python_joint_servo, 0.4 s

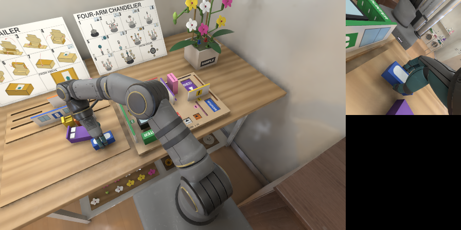R joints -6 54 38 66 -9 99 -143, 412 216 30, 0 0 -100, -100 -6 0, 33, tips 13 16 104, 18 62 105, 3 63 105. Torso joints 449. Base. Camera 5 124 613, 53 -29 -80, -48 -88 0
arm.servo_j([-0.102, 0.948, 0.655, 1.158, -0.158, 1.724, -2.500])
arm.gripper.move(0.033)
arm.move_thumb(0.013, 0.016, 0.104)
arm.move_index(0.018, 0.062, 0.105)
arm.move_middle(0.003, 0.063, 0.105)
torso.move(0.449)
base.move(0.000, 0.000, 0.000)

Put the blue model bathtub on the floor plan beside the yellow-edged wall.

arm.servo_j([-0.037, 0.803, 0.687, 1.161, -0.087, 1.838, -2.446])
arm.gripper.move(0.018)
arm.move_thumb(0.014, 0.030, 0.102)
arm.move_index(0.018, 0.053, 0.103)
arm.move_middle(0.003, 0.057, 0.104)
